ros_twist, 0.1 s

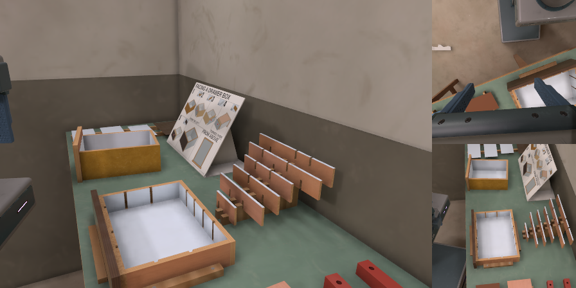R 298 -194 1149, 0 0 -100, 0 100 0, 110. Base. Camera 553 -640 1297, 14 94 -32, 99 -14 1

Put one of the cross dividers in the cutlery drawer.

twist: {linear: {x: 0.000, y: 0.000, z: 0.000}, angular: {x: 0.00, y: 0.00, z: 0.00}}
gripper: {position: 0.110}
cmd_vel: {linear: {x: 0.157, y: 0.003}, angular: {z: 0.46}}
